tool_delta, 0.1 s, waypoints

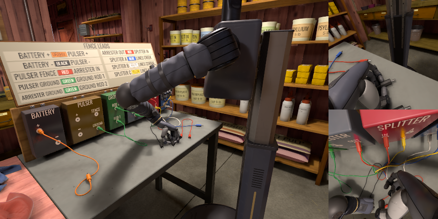R -11 277 1086, -4 48 -87, -13 87 48, 16, tips 17 25 106, 17 69 108, 7 43 74, -10 41 66, -22 39 59. L 34 474 852, 11 91 -41, -96 0 -26, 4, tips 18 -32 107, 18 -60 108, 6 -43 74, -10 -40 66, -21 -39 59. Base. Camera 471, -1 31 95, 100 2 0

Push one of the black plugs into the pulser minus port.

R500500500500500500501t500500500i500501500m500500500r500500499l500500500 L500500501500500500499t500501499i500501499m500500500r500500500l500500500
